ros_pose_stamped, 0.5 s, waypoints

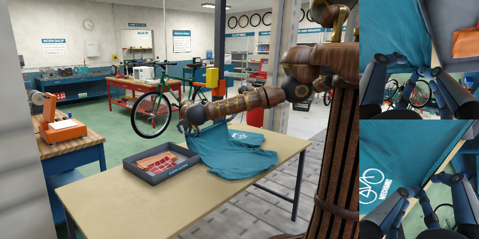R 840 -246 191, 36 32 -88, 93 -6 36, 0, tips 0 -11 182, 55 0 179, 2 7 183, -55 0 178. L 851 160 174, 35 -32 -88, -33 83 -44, 0, tips 0 8 179, 55 0 179, 0 -12 179, -54 0 179. Base. Camera -354 1295 789, 72 -63 -29, -66 -75 -3
right_pose: {position: {x: 0.8400, y: -0.2456, z: 0.1906}, orientation: {x: 0.684, y: 0.686, z: 0.247, w: 0.013}}
right_gripper: {position: 0.0000}
right_thumb: {thumb_x: 0.0000, thumb_y: -0.0106, thumb_z: 0.1817}
right_index: {index_x: 0.0550, index_y: 0.0000, index_z: 0.1793}
right_middle: {middle_x: 0.0020, middle_y: 0.0072, middle_z: 0.1826}
right_ring: {ring_x: -0.0549, ring_y: 0.0001, ring_z: 0.1784}
left_pose: {position: {x: 0.8509, y: 0.1604, z: 0.1741}, orientation: {x: -0.206, y: 0.947, z: -0.202, w: 0.142}}
left_gripper: {position: 0.0001}
left_thumb: {thumb_x: 0.0000, thumb_y: 0.0077, thumb_z: 0.1787}
left_index: {index_x: 0.0547, index_y: 0.0000, index_z: 0.1790}
left_middle: {middle_x: -0.0004, middle_y: -0.0120, middle_z: 0.1791}
left_ring: {ring_x: -0.0544, ring_y: 0.0002, ring_z: 0.1789}
base: {forward: 0.0000, left: 0.0000, turn_left: 0.000}

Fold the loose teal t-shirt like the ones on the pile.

right_pose: {position: {x: 0.9039, y: -0.2488, z: 0.1306}, orientation: {x: 0.685, y: 0.684, z: 0.250, w: 0.019}}
right_thumb: {thumb_x: 0.0000, thumb_y: 0.0255, thumb_z: 0.1550}
right_index: {index_x: 0.0547, index_y: 0.0000, index_z: 0.1793}
right_middle: {middle_x: 0.0003, middle_y: -0.0442, middle_z: 0.1417}
right_ring: {ring_x: -0.0552, ring_y: 0.0000, ring_z: 0.1784}
left_pose: {position: {x: 0.8970, y: 0.1597, z: 0.1341}, orientation: {x: -0.209, y: 0.945, z: -0.202, w: 0.149}}
left_gripper: {position: 0.0005}
left_thumb: {thumb_x: 0.0000, thumb_y: -0.0210, thumb_z: 0.1566}
left_index: {index_x: 0.0553, index_y: 0.0000, index_z: 0.1795}
left_middle: {middle_x: 0.0002, middle_y: 0.0291, middle_z: 0.1451}
left_ring: {ring_x: -0.0554, ring_y: 0.0003, ring_z: 0.1796}
base: {forward: 0.0002, left: 0.0007, turn_left: 0.000}
